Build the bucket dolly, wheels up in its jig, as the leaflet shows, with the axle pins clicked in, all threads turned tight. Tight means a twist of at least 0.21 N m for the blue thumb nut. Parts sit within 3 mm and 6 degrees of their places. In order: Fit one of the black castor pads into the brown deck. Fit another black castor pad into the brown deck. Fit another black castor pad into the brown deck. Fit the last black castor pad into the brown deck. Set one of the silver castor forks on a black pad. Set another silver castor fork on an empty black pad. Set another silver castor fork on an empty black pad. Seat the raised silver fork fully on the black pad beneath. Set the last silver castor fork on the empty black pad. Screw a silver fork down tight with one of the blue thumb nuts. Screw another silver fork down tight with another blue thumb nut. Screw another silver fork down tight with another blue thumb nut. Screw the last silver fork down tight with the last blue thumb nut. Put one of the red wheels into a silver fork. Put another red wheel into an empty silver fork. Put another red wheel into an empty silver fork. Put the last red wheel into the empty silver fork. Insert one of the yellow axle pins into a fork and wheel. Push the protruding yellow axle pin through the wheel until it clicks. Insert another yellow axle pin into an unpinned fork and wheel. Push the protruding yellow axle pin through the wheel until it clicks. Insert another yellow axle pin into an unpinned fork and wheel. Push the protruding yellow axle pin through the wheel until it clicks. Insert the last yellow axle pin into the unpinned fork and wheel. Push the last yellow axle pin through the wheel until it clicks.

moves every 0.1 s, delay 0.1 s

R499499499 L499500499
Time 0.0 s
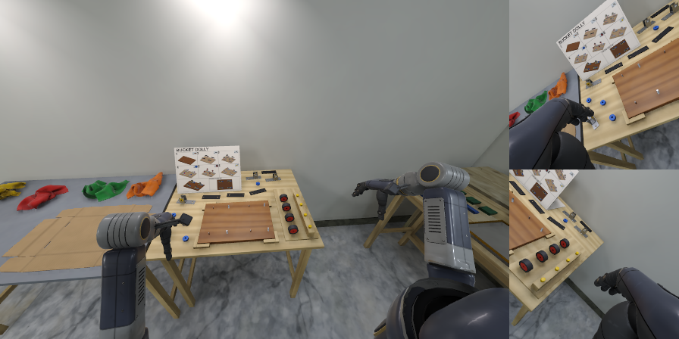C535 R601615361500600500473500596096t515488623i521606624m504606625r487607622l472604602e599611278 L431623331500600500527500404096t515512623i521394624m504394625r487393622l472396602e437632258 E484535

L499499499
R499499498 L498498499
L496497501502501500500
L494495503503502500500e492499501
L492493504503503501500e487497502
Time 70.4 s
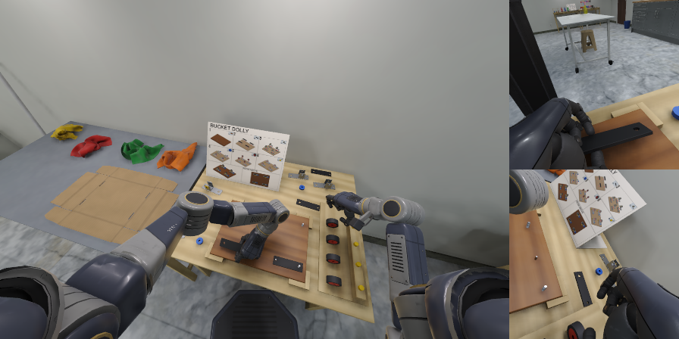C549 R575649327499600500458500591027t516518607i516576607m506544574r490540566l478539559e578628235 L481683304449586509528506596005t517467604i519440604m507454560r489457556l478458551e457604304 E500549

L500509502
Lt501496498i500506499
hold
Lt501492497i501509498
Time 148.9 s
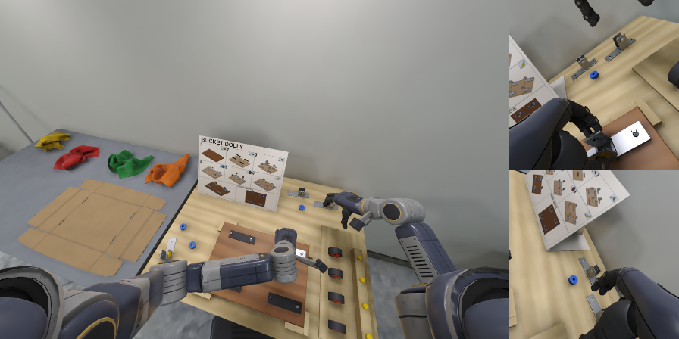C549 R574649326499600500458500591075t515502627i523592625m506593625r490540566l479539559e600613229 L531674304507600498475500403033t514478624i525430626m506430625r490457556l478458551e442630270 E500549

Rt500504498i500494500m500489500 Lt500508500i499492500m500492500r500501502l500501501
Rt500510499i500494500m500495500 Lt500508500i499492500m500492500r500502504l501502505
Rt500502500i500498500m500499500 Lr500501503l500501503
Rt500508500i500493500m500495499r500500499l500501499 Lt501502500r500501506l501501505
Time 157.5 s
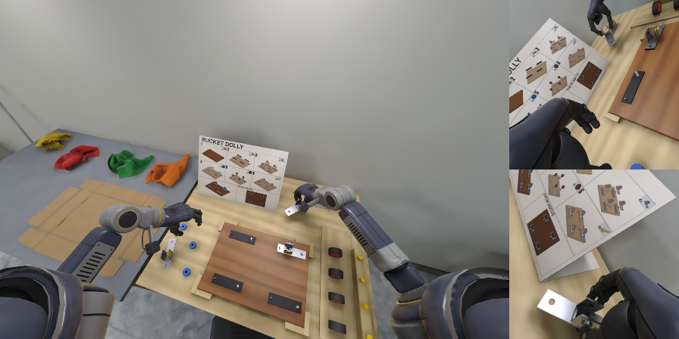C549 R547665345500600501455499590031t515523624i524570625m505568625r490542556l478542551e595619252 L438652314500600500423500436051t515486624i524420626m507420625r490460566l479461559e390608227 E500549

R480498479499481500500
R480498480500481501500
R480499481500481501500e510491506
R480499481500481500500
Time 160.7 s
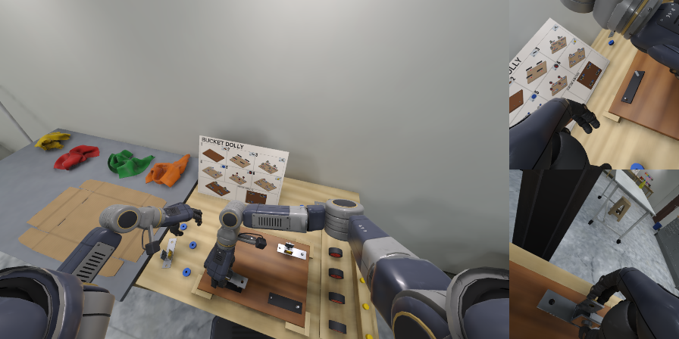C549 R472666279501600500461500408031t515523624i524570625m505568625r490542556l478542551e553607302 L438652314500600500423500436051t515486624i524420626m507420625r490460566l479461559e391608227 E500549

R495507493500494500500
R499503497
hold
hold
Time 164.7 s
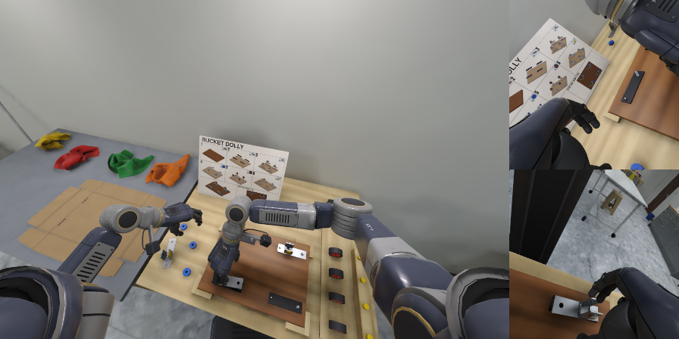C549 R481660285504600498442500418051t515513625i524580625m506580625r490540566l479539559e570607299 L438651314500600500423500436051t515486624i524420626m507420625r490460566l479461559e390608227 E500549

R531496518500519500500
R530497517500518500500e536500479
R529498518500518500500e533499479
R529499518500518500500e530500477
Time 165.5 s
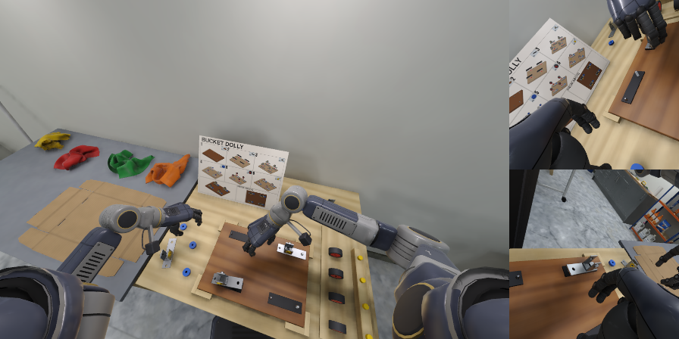C549 R507658301501600497407500463051t515513625i524580625m506580625r490540566l479539559e597608278 L438651314500600500423500436051t515486624i524420626m507420625r490460566l479461559e390608227 E500549

R526500515500518500500
R526500515500519500500
R526500515500519500500e513498477
R526500515501518500500
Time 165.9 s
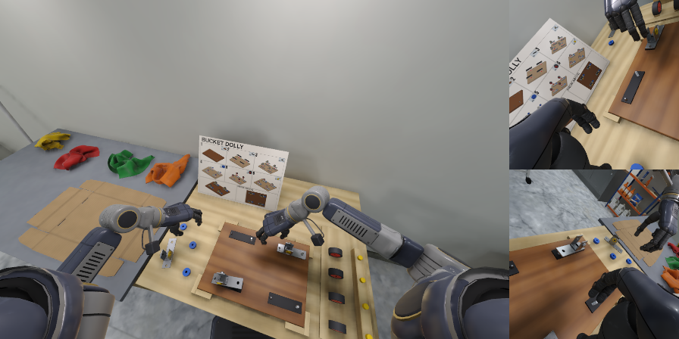C549 R518658309500600496400499491051t515513625i524580625m506580625r490540566l479539559e604608266 L438651314500600500423500436051t515486624i524420626m507420625r490460566l479461559e390608228 E500549

R525500515501518499500
R525499515500519500500
R525499515500519500500
R525500515501518500500
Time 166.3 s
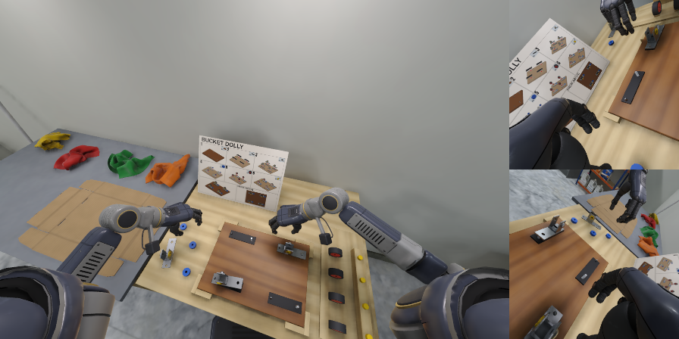C549 R529658316499600497402499519051t515513625i524580625m506580625r490540566l479539559e607608256 L438651314500600500423500436051t515486624i524420626m507420625r490460566l479461559e390608228 E500549

R525500515501518499500
R525500515500519499500
R525499515500519500500
R525499515501518500500
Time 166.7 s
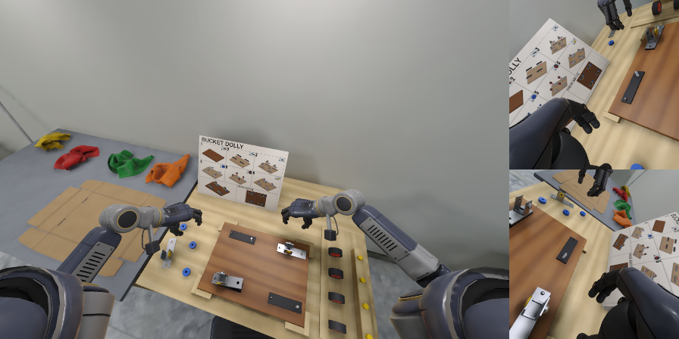C549 R540658323499600498411500546051t515513625i524580625m506580625r490540566l479539559e607609249 L438651314500600500423500436051t515486624i524420626m507420625r490460566l479461559e390608228 E500549

R525500515501518500500
R525500515500519499500e500500492
R526500515500519499500
R526500515501518499500
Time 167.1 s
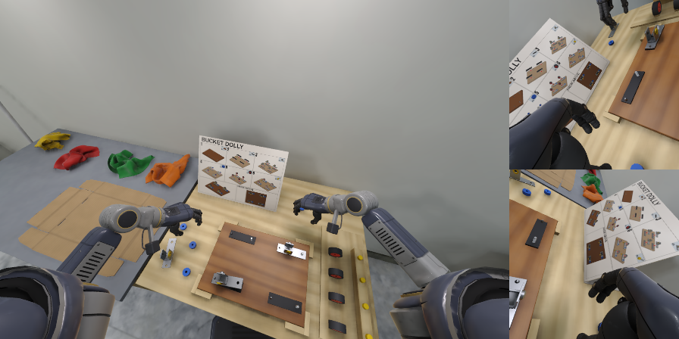C549 R551658330498600498428500569051t515513625i524580625m506580625r490540566l479539559e606610245 L438651314500600500423500436051t515486624i524420626m507420625r490460566l479461559e390608228 E500549

R526500516501518500500
R526499516500519500500
R527500516500519499500
R527500517501519499500
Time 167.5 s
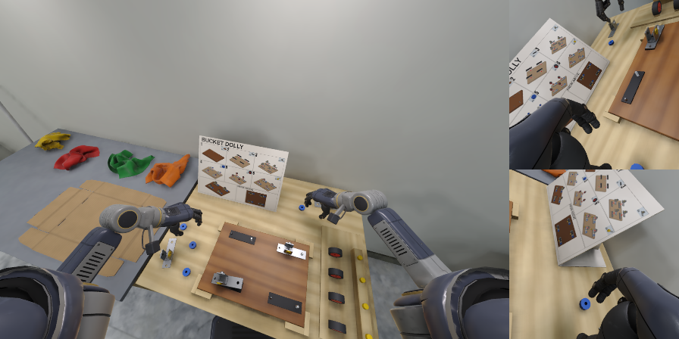C549 R563658337498600499450500587051t515513625i524580625m506580625r490540566l479539559e604612244 L438651314500600500423500436051t515486624i524420626m507420625r490460566l479461559e390608228 E500549

R528501517501518500500
R528502517500518500500
R529503517500519499500
R530506518500519499500e497502510
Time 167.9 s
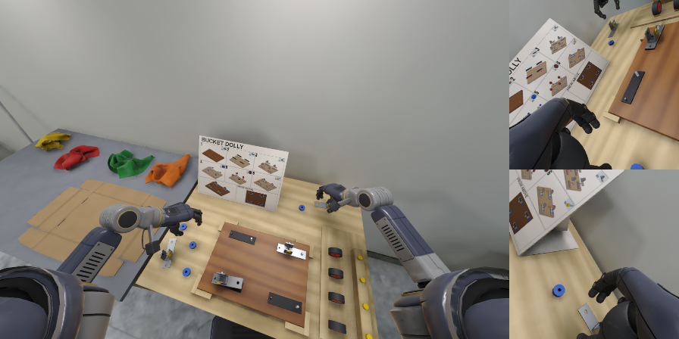C549 R575659345498600500477500597051t515513625i524580625m506580625r490540566l479539559e602614246 L438651314500600500423500436051t515486624i524420626m507420625r490460566l479461559e390608228 E500549

R531509519500518499500e498502512
R529513518501518499500e495504512
R524519515501517499500
R517521510500513499500
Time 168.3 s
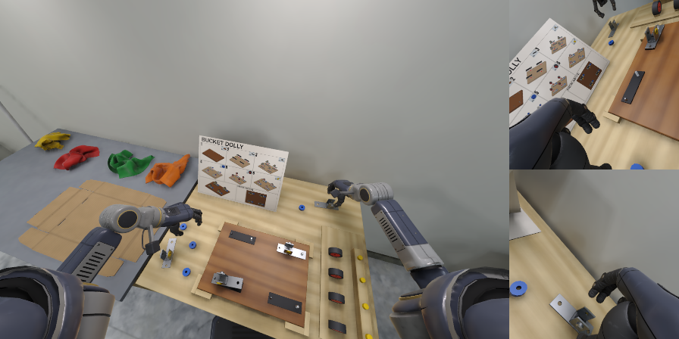C549 R588664354499600500505500600051t515513625i524580625m506580625r490540566l479539559e600615251 L438651314500600500423500436051t515486624i524420626m507420625r490460566l479461559e390608228 E500549

R508520504500510499500
R503513501501506499500
R500505499
hold
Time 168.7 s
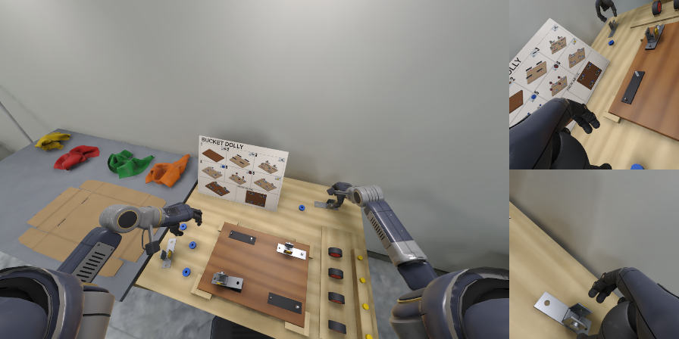C549 R592671356500600500517500599051t515513625i524580625m506580625r490540566l479539559e597618252 L438651314500600500423500436051t515486624i524420626m507420625r490460566l479461559e390608227 E500549

R500500499500500500500
hold
hold
R499505500
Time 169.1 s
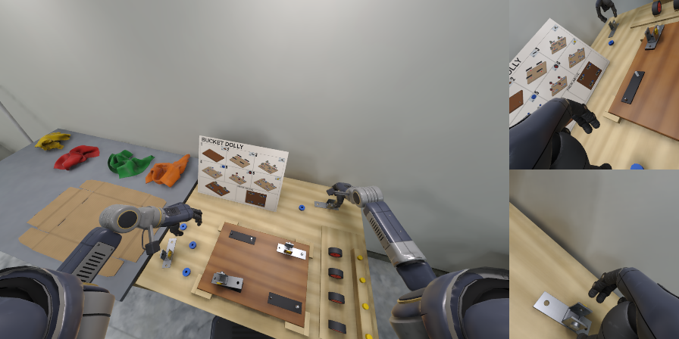C549 R592672356500600500517500598051t515513625i524580625m506580625r490540566l479539559e597618252 L438651314500600500423500436051t515486624i524420626m507420625r490460566l479461559e390608228 E500549

R498511501
R498513501
R499512500
R499510499
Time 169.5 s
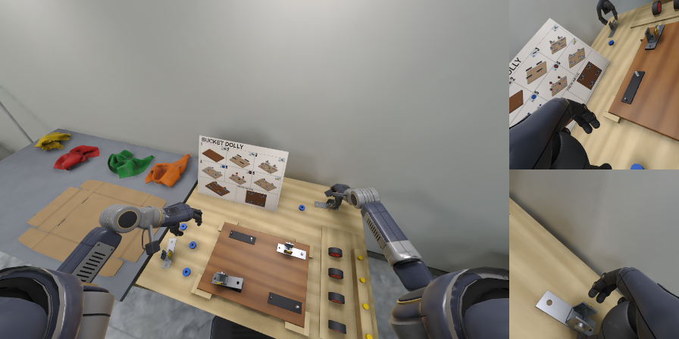C549 R591676356500600500517500599051t515513625i524580625m506580625r490540566l479539559e595619253 L438651314500600500423500436051t515486624i524420626m507420625r490460566l479461559e390608228 E500549

R500508499
R500504499
R500501499
hold
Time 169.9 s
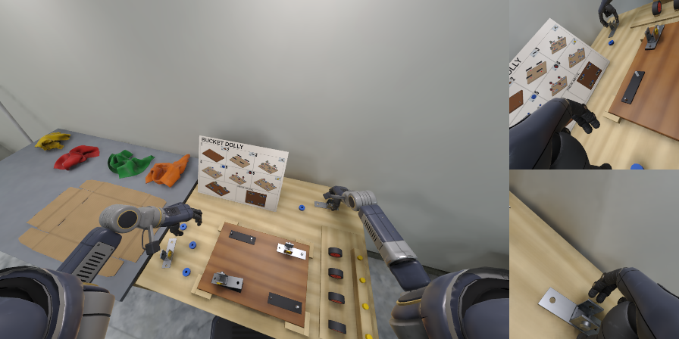C549 R591679356500600500517500599051t515513625i524580625m506580625r490540566l479539559e595620253 L438651314500600500423500436051t515486624i524420626m507420625r490460566l479461559e390608228 E500549

hold
R500500499t500505500i500495500m500495500
hold
R500501499t500505500i500495500m500495500
Rt500505500i500495500m500495500
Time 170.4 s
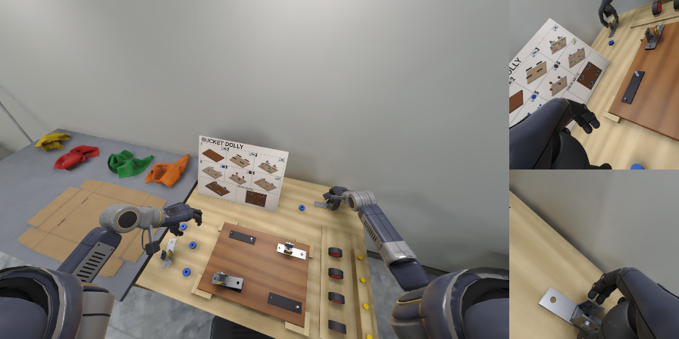C549 R591680356500600500517500599043t515517625i524575625m506576625r490540566l479539559e595620253 L438651314500600500423500436051t515486624i524420626m507420625r490460566l479461559e390608228 E500549

R500500499t500505500i500495500m500495500
R500500499t500505500i500496500m500495500
Rt500500499i500498500m500495500
Rt500506499m500498500
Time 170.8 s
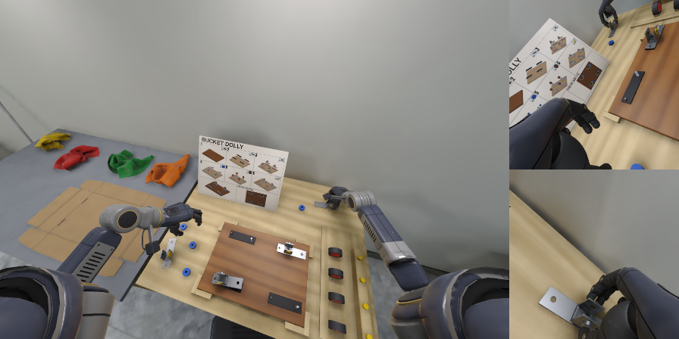C549 R591680356500600500517500599035t515520625i524571625m506570626r490540566l479539559e595620253 L438651314500600500423500436051t515486624i524420626m507420625r490460566l479461559e390608228 E500549

Rt501514497i499494499m500495498r500500498l500501498
Rt502523495i499491498m500492497r500500497l500500497
R500498499t502523494i499490497m500491496r500500497
R500492499i499489497m500489496r500500497l501500498
R500484499r500500497l501501498
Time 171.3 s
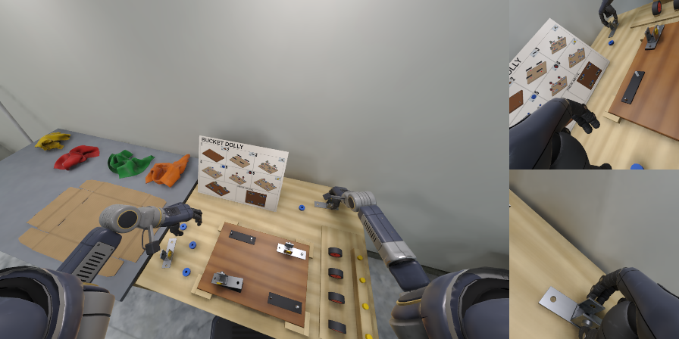C549 R591680356500600500517500599032t515523624i524570625m506570625r490540563l479539557e595620252 L438651314500600500423500436051t515486624i524420626m507420625r490460566l479461559e390608228 E500549

R497477495500495500500r500500497l501501498e511492497
R494473491500490500500m500491497r500500497l500500498
R491472486500485500500
R487474483500482500500r500501497l500500498
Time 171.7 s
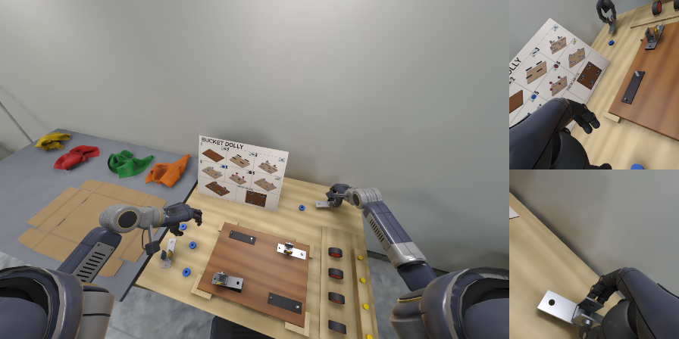C549 R589670354500600500507500600031t515523624i524570625m506569625r490540559l479540554e600616249 L438651314500600500423500436051t515486624i524420626m507420625r490460566l479461559e390608227 E500549

R486478480500481500500
R484482478500481501500
R483487477500481501500i498488497r499501499l500501499e511488487
R483491477500480500500
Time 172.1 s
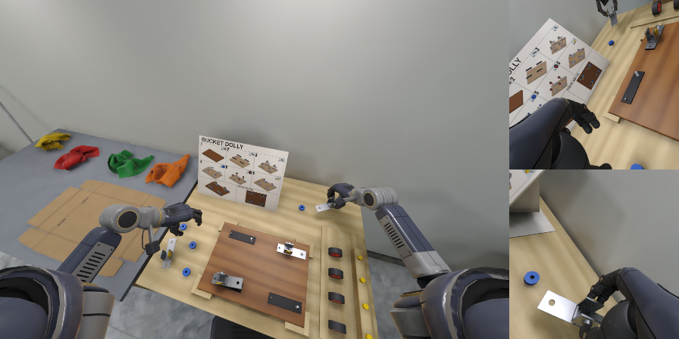C549 R583661345500600501479499598031t515523624i524570625m506569625r490541557l479540552e604612243 L438651314500600500423500436051t515486624i524420626m507420625r490460566l479461559e390607228 E500549

R483493477500480500500
R483495478500481501500r500501499l500501499
R484496478500481501500
R484497478500481500500
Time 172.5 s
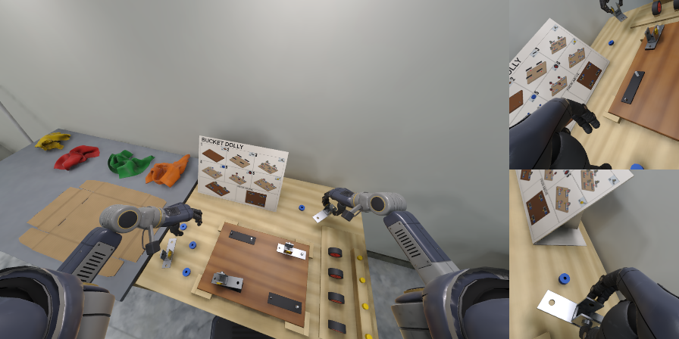C549 R575659336500600501451499587031t515523624i524570625m506569625r490542556l478542551e607609238 L438652314500600500423500436051t515486624i524420626m507420625r490460566l479461559e390608228 E500549

R484497478500481500500
R484498479499481501500
R485499479499481501500
R485499479500481500500
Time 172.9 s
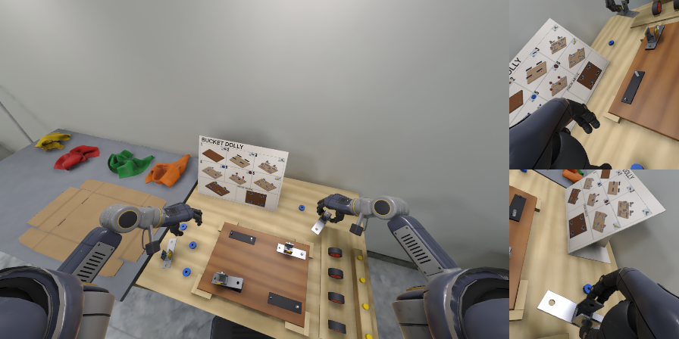C549 R568658327499600500428499569031t515523624i524570625m506569625r490542556l478542551e608606235 L438652314500600500423500436051t515486624i524420626m507420625r490460566l479461559e390608228 E500549

R485499479500481500500
R485499480500481500500e506494502
R485499480500481500500e506494504
R485499480499481500500e504496504
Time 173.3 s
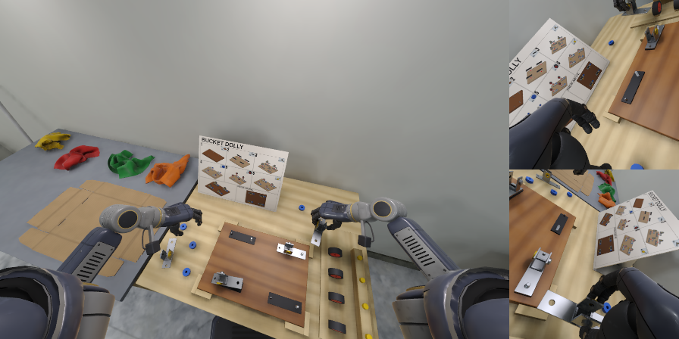C549 R562658318500600501411499546031t515523624i524570625m506569625r490542556l478542551e610604235 L438651314500600500423500436051t515486624i524420626m507420625r490460566l479461559e390608228 E500549

R485499480500481500500e503496505
R485500480500481501500e504496505
R485499479499482500500
R485499479499481500500
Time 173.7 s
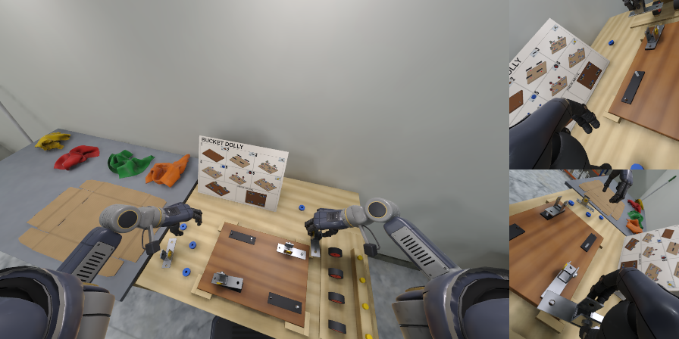C549 R555658309499600500402499518031t515523624i524570625m506569625r490542556l478542551e612602238 L438651314500600500423500436051t515486624i524420626m507420625r490460566l479461559e390608228 E500549

R485499480500481500500
R485499480500481500500
R485499479500481500500
R485500480500482500500
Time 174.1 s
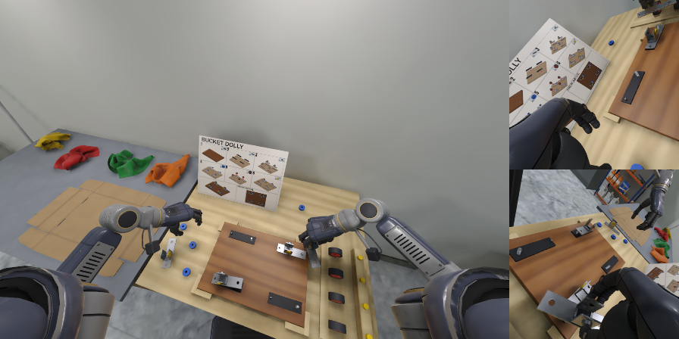C549 R549658300500600500401500489031t515523624i524570625m506569625r490542556l478542551e613601242 L438651314500600500423500436051t515486624i524420626m507420625r490460566l479461559e390608228 E500549

R485500479500481500500t503521494r500501500
R485499479500481500500
R485499479500481500500
R484500478499481500500
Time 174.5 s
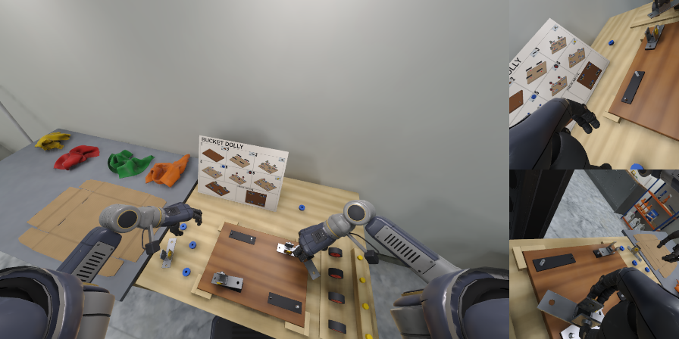C549 R542658292500600500408500461031t515523624i524570625m506569625r490543556l478542551e613601247 L438651314500600500423500436051t515486624i524420626m507420625r490460566l479461559e390608228 E500549

R484500478499481500500
R484500478500481500500
R484500478500482501500
R483501477500481501500e494501523
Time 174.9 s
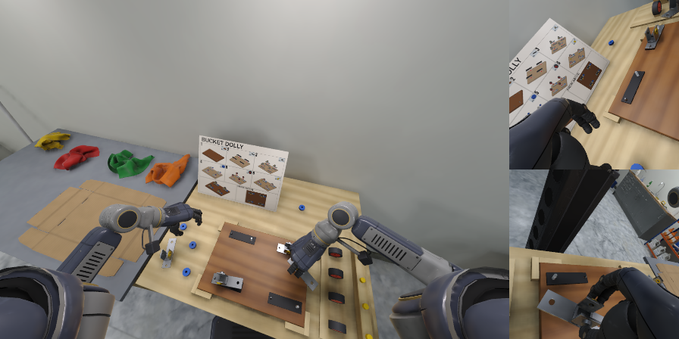C549 R535658282500600500423500436031t515523624i524570625m506569625r490543556l478542551e612602255 L438651314500600500423500436051t515486624i524420626m507420625r490460566l479461559e390608228 E500549

R482501476500481500500
R482503476500481500500
R482505475500481500500
R482508475500482500500
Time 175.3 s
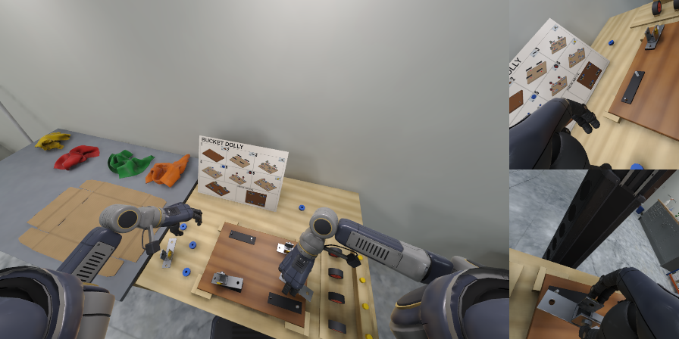C549 R527660272500600500445500417031t515523624i524570625m506569625r490543556l478542551e607604266 L438651314500600500423500436051t515486624i524420626m507420625r490460566l479461559e390608228 E500549

R483512477500483500500
R487515481500484500500
R492515488499488500500
R496513494500492500500
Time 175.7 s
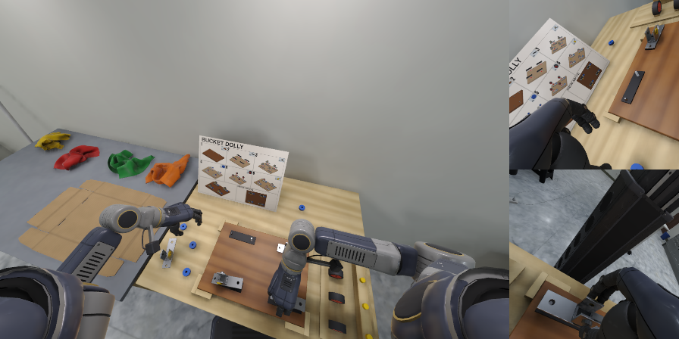C549 R521666263500600499467500405031t515523624i524570625m506569625r490543556l478542551e599609274 L438651314500600500423500436051t515486624i524420626m507420625r490460566l479461559e390608228 E500549

R499507497500496500500
hold
hold
R501500500500503498500
